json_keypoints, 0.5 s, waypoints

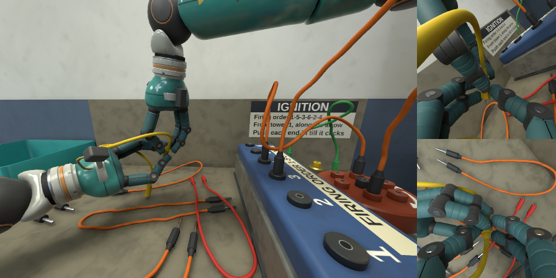R 515 65 983, 20 14 -97, 69 -72 4, 11, tips 0 -15 145, 12 14 147, -12 13 146. L 516 76 963, 60 -80 7, -50 -44 -74, 9, tips 0 12 145, 12 -16 146, -12 -12 147. Base. Head -4 13. Camera 201 -7 1073, 97 -7 -23, -7 -100 0
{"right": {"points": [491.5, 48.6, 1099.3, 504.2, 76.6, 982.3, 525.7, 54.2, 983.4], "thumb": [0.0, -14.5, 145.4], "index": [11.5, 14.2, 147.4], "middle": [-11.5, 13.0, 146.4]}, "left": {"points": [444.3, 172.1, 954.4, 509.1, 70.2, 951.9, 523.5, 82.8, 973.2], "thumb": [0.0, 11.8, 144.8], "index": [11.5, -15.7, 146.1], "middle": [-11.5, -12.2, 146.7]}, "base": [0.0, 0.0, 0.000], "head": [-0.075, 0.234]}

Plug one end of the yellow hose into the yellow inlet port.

{"right": {"points": [491.1, 48.9, 1099.1, 507.6, 72.9, 982.3, 521.5, 58.5, 983.0], "thumb": [0.0, -16.0, 145.2], "index": [11.5, 4.0, 147.1], "middle": [-11.5, 5.0, 146.6]}, "left": {"points": [444.5, 171.8, 954.6, 511.5, 71.8, 955.3, 521.6, 80.6, 970.1], "thumb": [0.0, 2.6, 141.1], "index": [11.5, -9.5, 143.8], "middle": [-11.5, -4.1, 143.6]}, "base": [0.0, -0.1, 0.000]}
